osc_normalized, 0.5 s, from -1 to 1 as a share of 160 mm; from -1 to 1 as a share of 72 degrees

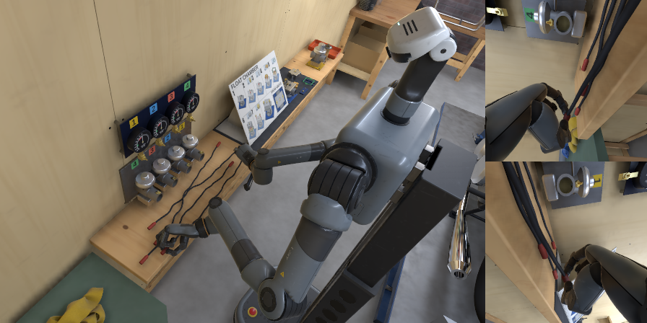R 508 -149 40, 28 -71 -65, 93 4 36, 0, tips 14 37 107, 25 58 110, 6 44 64, -13 42 57. L 425 399 42, -1 76 -65, -91 -28 -32, 0, tips 15 -37 107, 25 -58 110, 6 -45 64, -13 -42 57. Base. Camera 10 736 1039, 35 -60 -72, -78 -61 14

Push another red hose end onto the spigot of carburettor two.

[-0.069, 0.095, 0.243, 0.187, -0.281, 0.259, 1.00, 0.006, 0.037, -0.025, -0.006, -0.031, -0.031, 0.000, 0.007, -0.005, -0.001, 0.007, -0.005, 0.019, -0.083, 0.299, -0.037, -0.193, -0.298, 1.00, 0.007, -0.020, -0.021, 0.000, 0.021, -0.020, 0.000, -0.002, -0.003, 0.000, -0.001, -0.007, 0.000, 0.000, 0.000]
